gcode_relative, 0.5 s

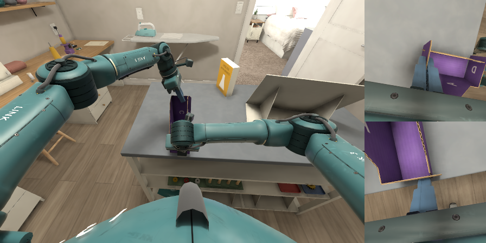R 434 17 69, 42 1 -91, -1 -100 -1, 0. L 622 28 175, -1 -39 -92, -100 2 0, 1. Base. Head 3 45. Camera 110 4 538, 71 4 -70, 5 -100 0

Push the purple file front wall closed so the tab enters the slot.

T1 G91 G1 X-7.4 Y-0.5 Z1.8 A0.0 B0.0 C0.0 S0.1
T2 G91 G1 X0.0 Y0.0 Z0.0 A0.0 B0.0 C0.0 S0.0
